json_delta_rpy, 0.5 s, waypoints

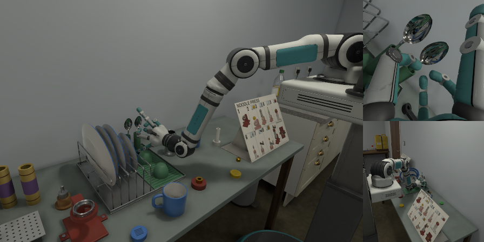R 663 456 134, 97 24 7, 24 -97 1, 22, tips 0 -19 133, 107 -35 134, 11 16 132, -11 15 132, -112 -36 130. Base. Camera -154 950 552, 69 -63 -37, -66 -75 6

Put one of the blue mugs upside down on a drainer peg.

{"arm": {"position": {"x": -23.5, "y": -9.1, "z": 33.4}, "rotation": {"roll": -1.0, "pitch": 3.5, "yaw": 0.0}, "thumb": {"thumb_x": 0.0, "thumb_y": -0.1, "thumb_z": 0.1}, "index": {"index_x": 5.1, "index_y": -1.3, "index_z": -4.9}, "middle": {"middle_x": 0.5, "middle_y": 0.3, "middle_z": 0.1}, "ring": {"ring_x": 0.0, "ring_y": 0.3, "ring_z": 0.3}, "little": {"little_x": -0.3, "little_y": 0.0, "little_z": -0.3}}, "base": {"forward": 0.0, "left": 0.2, "turn_left": 0.0}}
